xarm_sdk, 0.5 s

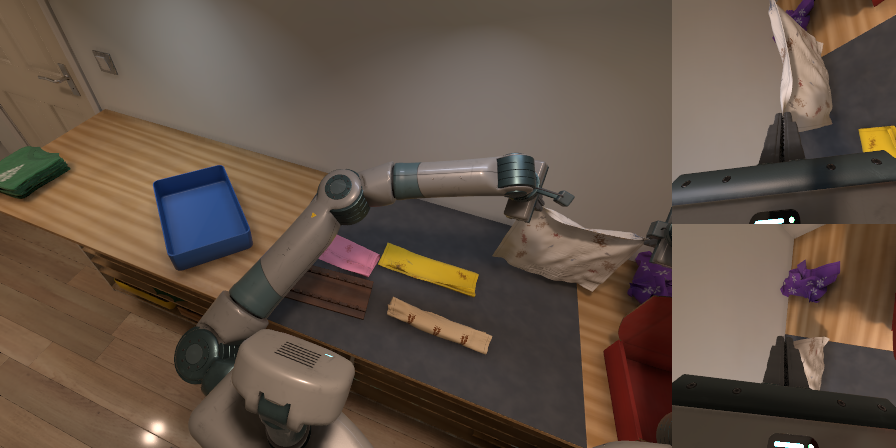R 852 -418 1202, 69 -5 -73, -73 -14 -67, 3. L 793 -168 1210, 69 -28 -67, -72 -17 -67, 3. Base. Camera -25 -127 1820, 55 38 -74, 60 -80 3
right.set_servo_cartesian([851.9, -418.5, 1202.1, -137.1, -7.5, -86.3])
right.set_gripper_position(17)
left.set_servo_cartesian([792.7, -167.5, 1209.8, -135.1, -18.5, -94.2])
left.set_gripper_position(17)
base.move(0.0, 0.0, 0.0)

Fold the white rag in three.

right.set_servo_cartesian([852.0, -418.8, 1202.0, -137.0, -7.6, -86.3])
right.set_gripper_position(31)
left.set_servo_cartesian([792.9, -167.4, 1209.6, -135.1, -18.5, -94.2])
left.set_gripper_position(31)
